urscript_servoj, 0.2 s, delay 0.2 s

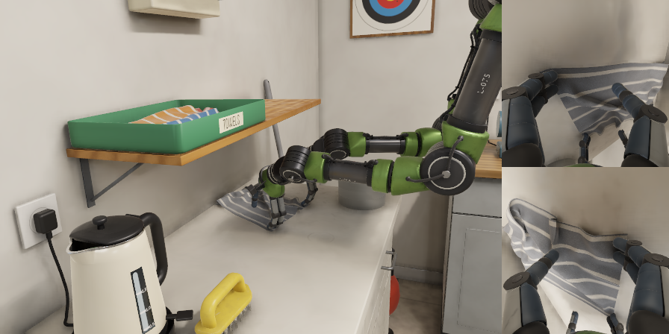R joints -24 8 84 -44 -43 -129, 629 -60 35, 38 -5 -92, -92 11 -39, 80, tips 0 -49 145, 12 48 147, -12 49 146. L joints -2 8 85 39 -39 135, 648 131 35, 35 -19 -92, 81 -44 39, 80, tips 0 49 146, 12 -48 146, -12 -48 146. Torso joints 760. Base. Camera 162 1137 482, 44 -86 -26, -89 -45 -5
servoj([-0.4265, 0.1465, 1.4712, -0.7618, -0.7459, -2.2602]) # right
rq_move(93) # right
set_thumb([0.000, -0.049, 0.145]) # right
set_index([0.012, 0.048, 0.147]) # right
set_middle([-0.012, 0.049, 0.146]) # right
servoj([-0.0394, 0.1376, 1.4797, 0.6819, -0.6784, 2.3540]) # left
rq_move(93) # left
set_thumb([0.000, 0.049, 0.146]) # left
set_index([0.012, -0.048, 0.146]) # left
set_middle([-0.012, -0.048, 0.146]) # left
set_torso([0.760])
set_base([0.000, 0.000, 0.0000])

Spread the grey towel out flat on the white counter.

servoj([-0.5304, 0.1546, 1.4553, -0.8222, -0.7947, -2.1795]) # right
rq_move(89) # right
set_index([0.012, 0.050, 0.147]) # right
set_middle([-0.012, 0.051, 0.147]) # right
servoj([0.0595, 0.1050, 1.5151, 0.7276, -0.7240, 2.2979]) # left
rq_move(87) # left
set_index([0.012, -0.051, 0.146]) # left
set_middle([-0.012, -0.051, 0.146]) # left
set_base([0.000, 0.000, -0.0004])
